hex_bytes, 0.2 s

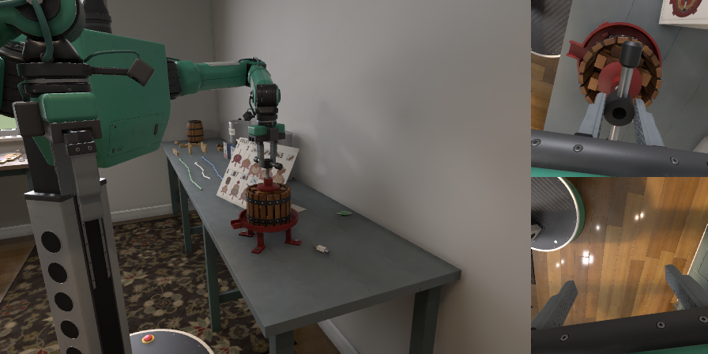R -230 125 391, 0 100 0, 64 1 -77, 110. L 0 244 1061, -1 100 0, 84 0 54, 34. Base. Camera 512, -1 27 96, 100 3 0

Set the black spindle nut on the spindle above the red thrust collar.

7FB7FE7FF8008008000007FC80383D800800800FFF800800800
